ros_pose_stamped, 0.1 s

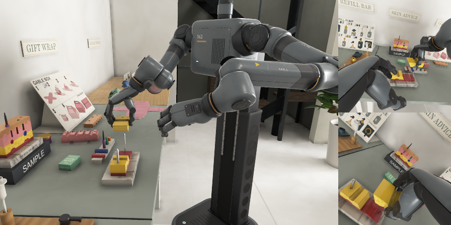R 575 9 172, 1 -1 -100, 85 -53 1, 44, tips 17 14 124, 26 75 125, 6 75 125, -15 75 121. L 502 243 223, -28 -67 -69, -92 38 0, 61, tips 17 -8 124, 27 -86 125, 6 -85 125, -16 -86 121. Base. Camera 924 773 471, -57 -77 -30, -80 59 1
right_pose: {position: {x: 0.5747, y: 0.0093, z: 0.1721}, orientation: {x: 0.875, y: 0.484, z: 0.002, w: 0.006}}
right_gripper: {position: 0.0441}
right_thumb: {thumb_x: 0.0168, thumb_y: 0.0139, thumb_z: 0.1236}
right_index: {index_x: 0.0260, index_y: 0.0745, index_z: 0.1250}
right_middle: {middle_x: 0.0056, middle_y: 0.0746, middle_z: 0.1246}
right_ring: {ring_x: -0.0151, ring_y: 0.0746, ring_z: 0.1209}
left_pose: {position: {x: 0.5020, y: 0.2428, z: 0.2234}, orientation: {x: 0.510, y: -0.765, z: 0.218, w: 0.328}}
left_gripper: {position: 0.0614}
left_thumb: {thumb_x: 0.0171, thumb_y: -0.0075, thumb_z: 0.1236}
left_index: {index_x: 0.0271, index_y: -0.0856, index_z: 0.1249}
left_middle: {middle_x: 0.0056, middle_y: -0.0853, middle_z: 0.1249}
left_ring: {ring_x: -0.0160, ring_y: -0.0855, ring_z: 0.1209}
base: {forward: 0.0000, left: 0.0000, turn_left: 0.000}

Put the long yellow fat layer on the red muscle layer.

right_pose: {position: {x: 0.5761, y: 0.0180, z: 0.1606}, orientation: {x: 0.890, y: 0.456, z: 0.002, w: 0.006}}
right_gripper: {position: 0.0292}
right_thumb: {thumb_x: 0.0189, thumb_y: 0.0408, thumb_z: 0.1176}
right_index: {index_x: 0.0251, index_y: 0.0594, index_z: 0.1218}
right_middle: {middle_x: 0.0056, middle_y: 0.0651, middle_z: 0.1223}
right_ring: {ring_x: -0.0151, ring_y: 0.0712, ring_z: 0.1202}
left_pose: {position: {x: 0.5017, y: 0.2423, z: 0.2241}, orientation: {x: 0.510, y: -0.765, z: 0.218, w: 0.328}}
left_gripper: {position: 0.0613}
left_thumb: {thumb_x: 0.0171, thumb_y: -0.0073, thumb_z: 0.1236}
left_index: {index_x: 0.0271, index_y: -0.0857, index_z: 0.1249}
left_middle: {middle_x: 0.0056, middle_y: -0.0855, middle_z: 0.1250}
left_ring: {ring_x: -0.0161, ring_y: -0.0851, ring_z: 0.1209}
